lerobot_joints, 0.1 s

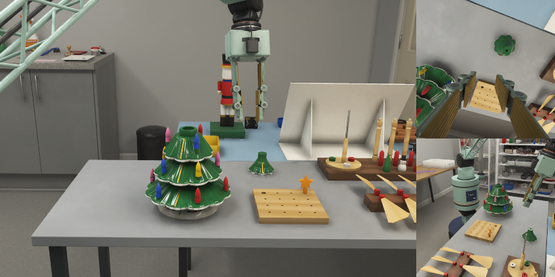R joints -1 51 62 -13 80 -43, 941 -62 205, -21 -22 -95, 73 -68 -1, 46. Torso joints 16. Base. Camera -134 -677 513, 78 55 -30, 58 -81 1
{"j1.pos": -0.6, "j2.pos": 50.7, "j3.pos": 62.4, "j4.pos": -12.5, "j5.pos": 79.5, "j6.pos": -42.9, "grip.pos": 26, "t1.pos": 15.6, "forward.pos": 0.0, "left.pos": 0.0, "turn_left.pos": 0.0}

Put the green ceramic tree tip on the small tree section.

{"j1.pos": 3.0, "j2.pos": 51.1, "j3.pos": 63.9, "j4.pos": -4.0, "j5.pos": 69.0, "j6.pos": -40.4, "grip.pos": 26, "t1.pos": 15.5, "forward.pos": 0.0, "left.pos": 0.0, "turn_left.pos": 0.0}
